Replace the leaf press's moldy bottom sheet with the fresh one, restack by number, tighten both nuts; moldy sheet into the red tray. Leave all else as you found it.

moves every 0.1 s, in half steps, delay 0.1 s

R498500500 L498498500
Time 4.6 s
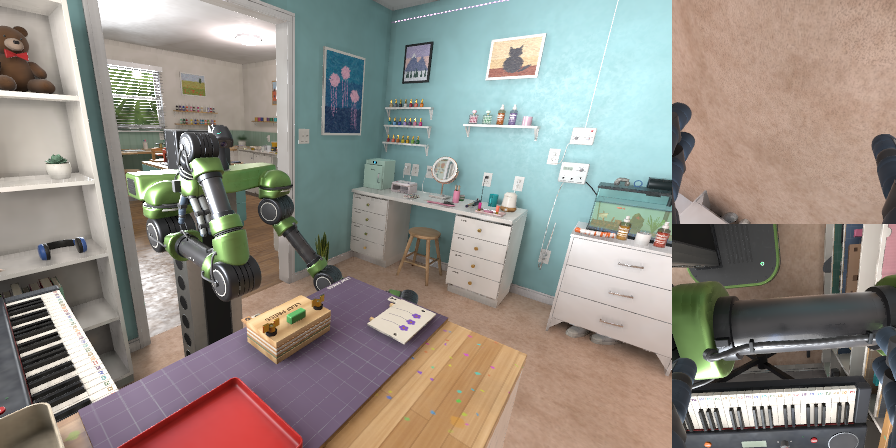C517 R401572474500600500578500437126t500425646i512574647m488574647e439595441 L591720534545588484433545559126t500575645i512426647m488426647e497658564

R498496500 L498496500
R498490500e500494500 L498488500e502488500
R496478501e500482500 L498476500e502476500
R496466503e500470500 L498464500e502462500
R496454503e500458500 L498454500e502452500
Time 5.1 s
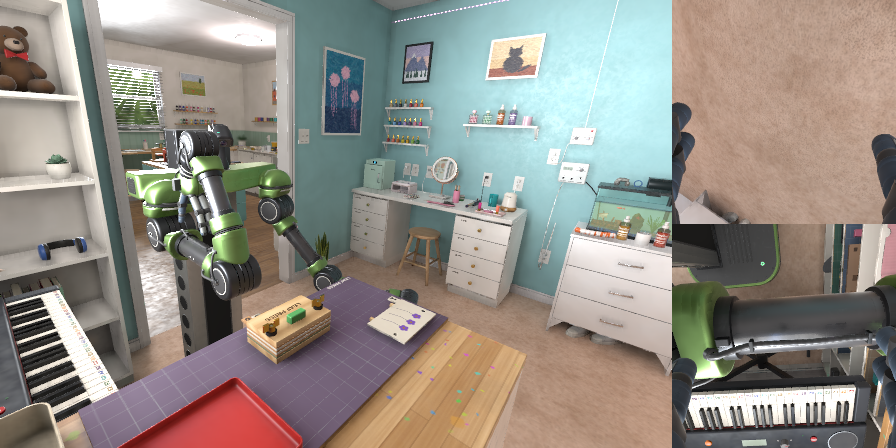C517 R401571474500600500578501437126t500425646i512574647m488574647e439594440 L591719534545588484433545559126t500575645i512426647m488426647e497657564

R498444502e500448500 L498444500e502448500
R498438500e500442500 L498436502e502446500
R498438500e500442500 L498436502e502446500
R498442500e500448500 L500440502e504444499
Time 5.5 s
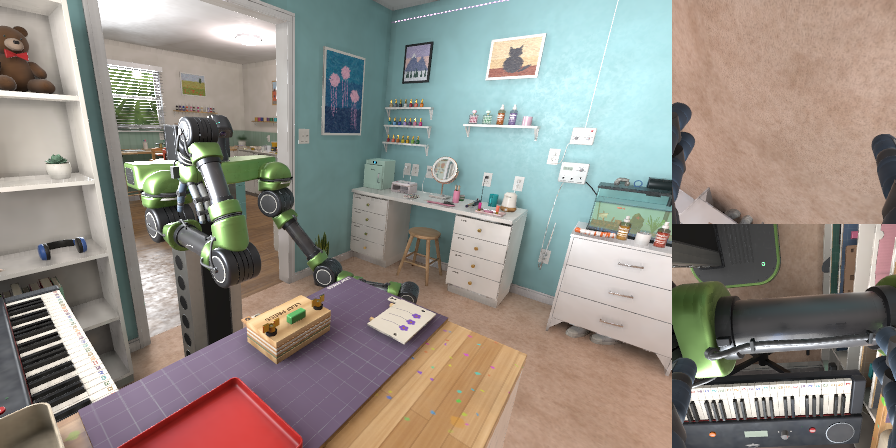C517 R401562474500600500578500437126t500425646i512574647m488574647e439585441 L591710534545588484433545559126t500575645i512426647m488426647e497649565

R498446500e500452500 L500444500e504444497
R498448500e500452500 L500446500e504446497
R498450500e500454500 L498448500e502448498
R496452501e500456500 L498450500e502448498
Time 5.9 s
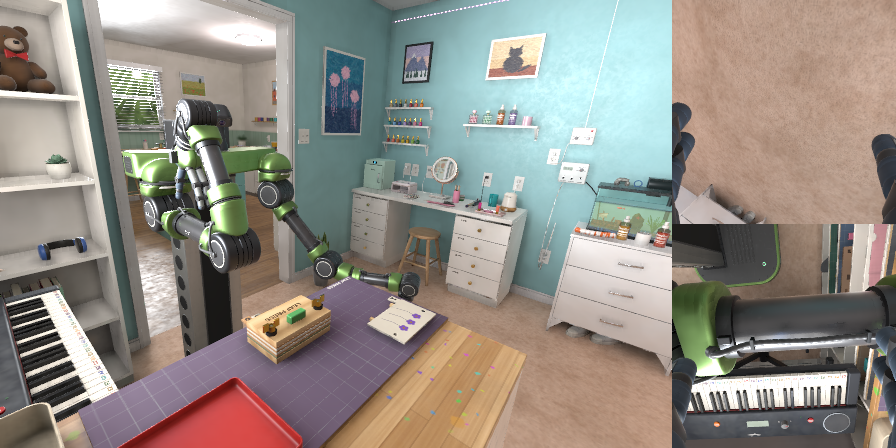C517 R401552474500600500578501437126t500425646i512574647m488574647e439575440 L591700534545588484433545559126t500575645i512426647m488426647e497640565

R496454501e500458500 L498452500e502448498
R496450501e500454500 L498448500e502448498
R498450500e500454500 L498448500e502448498
R498450500e500456500 L498448500e502446498
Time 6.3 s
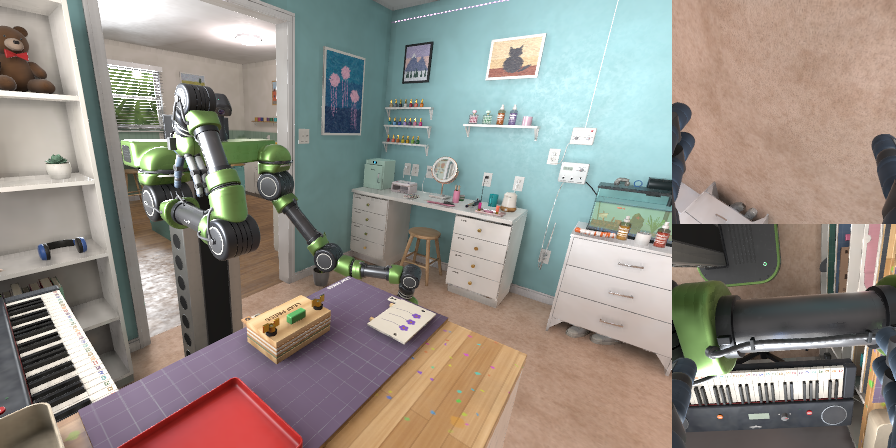C517 R401544474500600500578501437126t500425646i512574647m488574647e439567440 L591692534545588484433545559126t500575645i512426647m488426647e497631565

R498450502e500456500 L498450500e502446498
R498450502e500454500 L498448500e502446498
R496448503e500452500 L498446500e502446498
R496448501e500454500 L498446500e504446497
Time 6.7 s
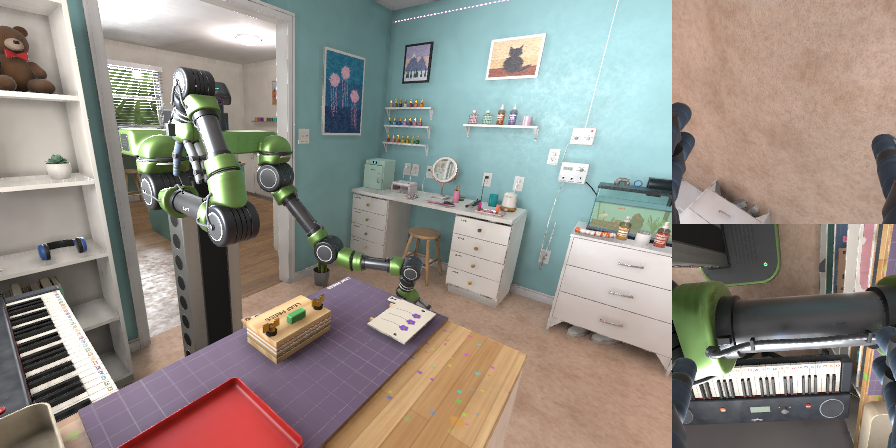C517 R401535474500600500578501437126t500425646i512574647m488574647e439558440 L591683534545588484433545559126t500575645i512426647m488426647e497623565

R496450501e500454500 L498448500e504446497
R498452500e500456500 L498450500e504446497
R498450500e500454500 L498448500e504446499
R498448500e500454500 L498446502e504446499
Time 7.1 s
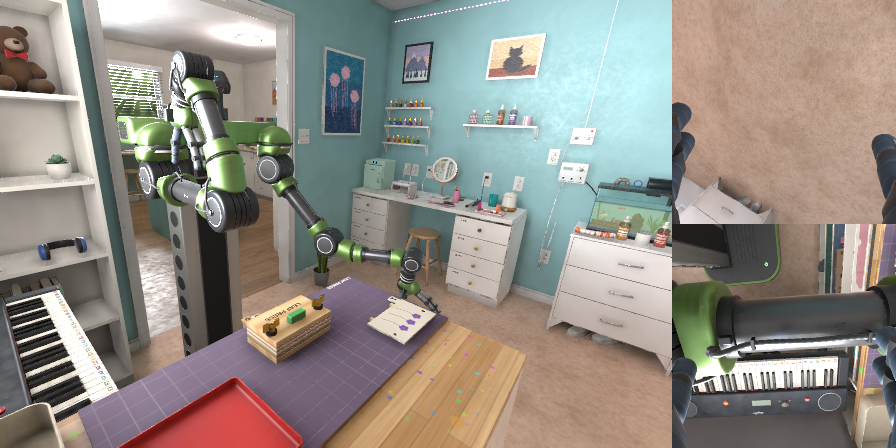C517 R401526474500600500578501437126t500425646i512574647m488574647e439549440 L591674534545588484433545559126t500575645i512426647m488426647e497614565

R498450500e500454500 L498448502e504446499
R496456501e500460500 L498454502e504446497
R496466501e500470500 L498464500e504450497
R496478501 L498476500e504464497
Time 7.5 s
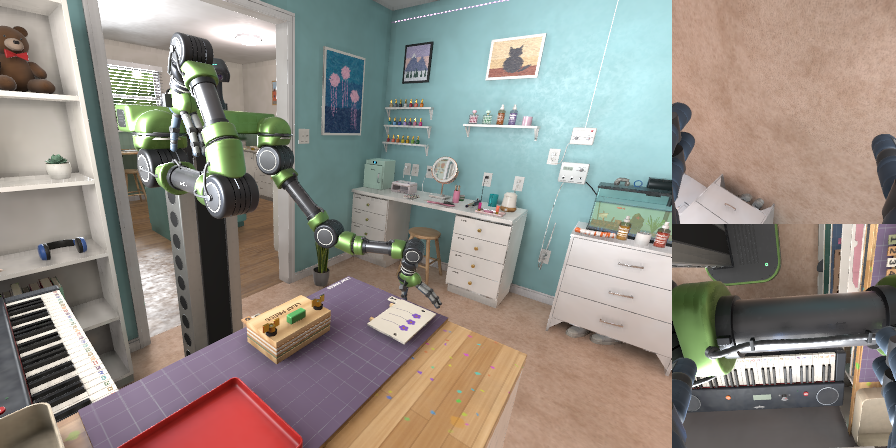C517 R401518474500600500578501437126t500425646i512574647m488574647e439541440 L591666535545588484433545559126t500575645i512426647m488426647e497605565

R498488500
hold
hold
hold
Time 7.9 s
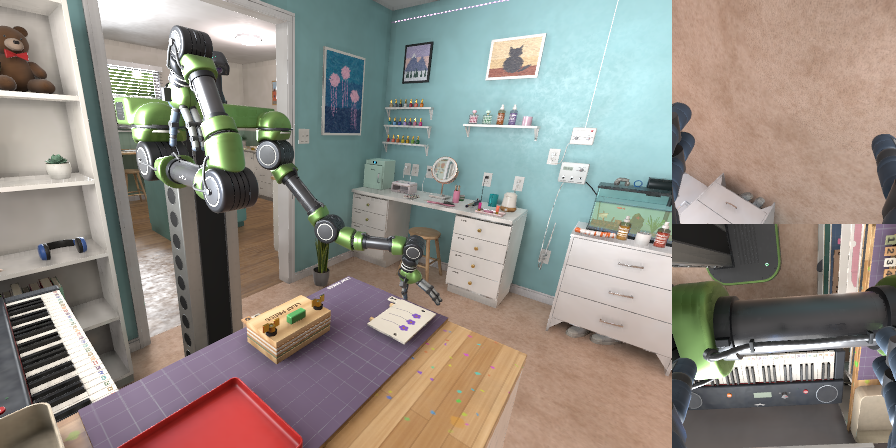C517 R401515474500600500578501437126t500425646i512574647m488574647e439538440 L591663534545588484433545559126t500575645i512426647m488426647e497601565

R496498503 L498496500
hold
L498494500
R498492500e500496500 L498490500e504488497
R498482500e500486500 L498480500e504478497
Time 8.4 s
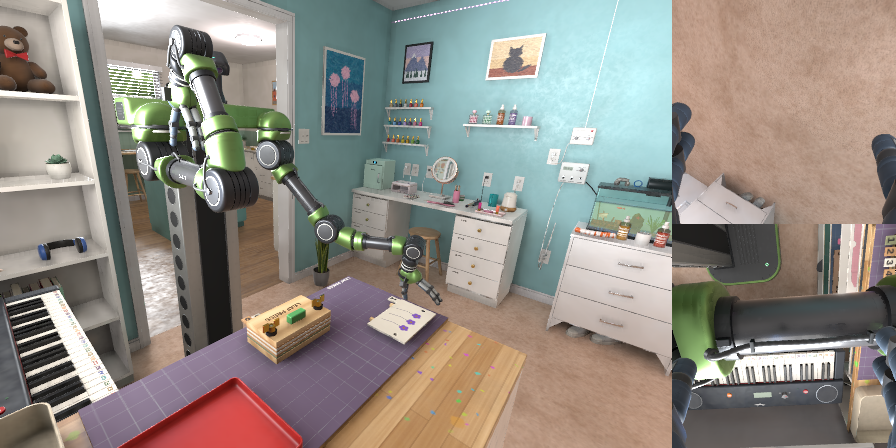C517 R401515474500600500578501437126t500425646i512574647m488574647e439538441 L591663534545588484433545559126t500575645i512426647m488426647e497601565

R496468501e500472500 L498468500e504464497
R496458501e500462500 L498456500e504454497
R496446501e500450500 L498444500e504448497
R496436501e500442500 L498434500e502446500
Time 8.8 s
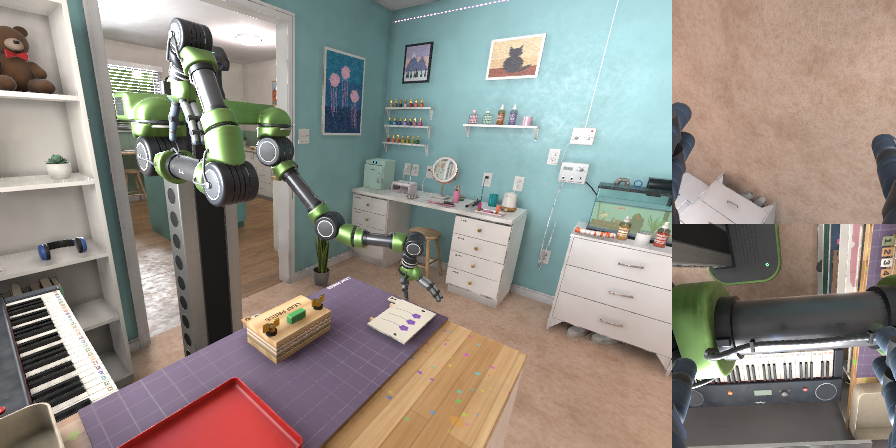C517 R401510474500600500578501437126t500425646i512574647m488574647e439533440 L591658534545588484433545559126t500575645i512426647m488426647e497596564

R496436501e500440500 L498434502e502446500
R498442502e500446500 L498440502e502446500
R498450502e500456502 L498448502e504446497
R498452500e500456502 L498450500e504446497
